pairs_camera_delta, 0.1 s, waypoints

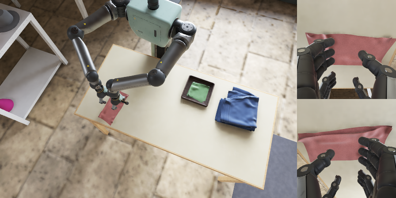R -314 -4 1475, 13 41 90, 47 -82 31, 48, tips 0 -34 145, 23 32 147, 0 32 146, -23 32 147. L -227 37 1454, -2 34 94, -47 82 -31, 47, tips 0 33 145, 23 -32 147, 0 -32 147, -23 -32 147. Base. Camera 1443, -3 -38 -93

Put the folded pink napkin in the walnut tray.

R: position x=-7 y=+5 z=-2 rotation rx=-0.1 ry=-0.1 rz=+0.1 grip=+1 thumb thumb_x=+0 thumb_y=+0 thumb_z=+0 index index_x=+0 index_y=+0 index_z=+0 middle middle_x=+0 middle_y=+0 middle_z=+0 ring ring_x=+0 ring_y=+0 ring_z=+0 | L: position x=-7 y=+5 z=-2 rotation rx=-0.3 ry=-0.2 rz=+0.1 grip=+1 thumb thumb_x=+0 thumb_y=+1 thumb_z=+0 index index_x=+0 index_y=+0 index_z=+0 middle middle_x=+0 middle_y=+0 middle_z=+0 ring ring_x=+0 ring_y=+0 ring_z=+0 | base forward=+0 left=+0 turn_left=+0.0
